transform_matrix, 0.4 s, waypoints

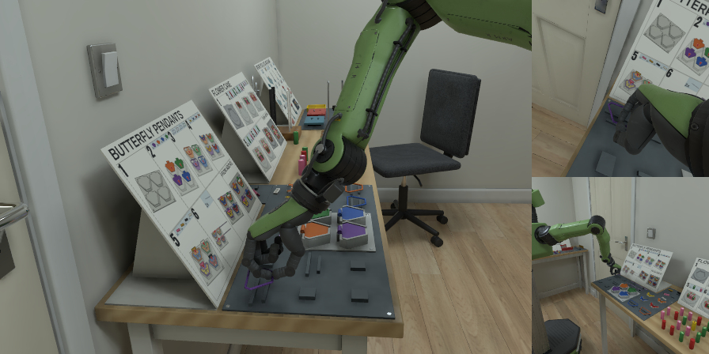R 464 -378 26, 5 18 -98, 96 -26 0, 0, tips 18 38 106, 19 53 108, 7 44 66, -10 40 59. Base. Camera 497 256 421, -5 -94 -32, -100 7 -6
matrix: 0.257 0.965 0.054 0.464 0.947 -0.262 0.185 -0.378 0.193 0.004 -0.981 0.026; gripper: 0.000; thumb: 0.018 0.038 0.106; index: 0.019 0.053 0.108; middle: 0.007 0.044 0.066; ring: -0.010 0.040 0.059
base: 0.000 0.000 0.000

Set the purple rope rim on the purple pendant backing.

matrix: 0.257 0.965 0.054 0.464 0.947 -0.262 0.185 -0.377 0.192 0.003 -0.981 0.075; thumb: 0.018 0.044 0.103; index: 0.020 0.047 0.105; middle: 0.007 0.044 0.063; ring: -0.010 0.041 0.057
base: 0.000 0.000 -0.001
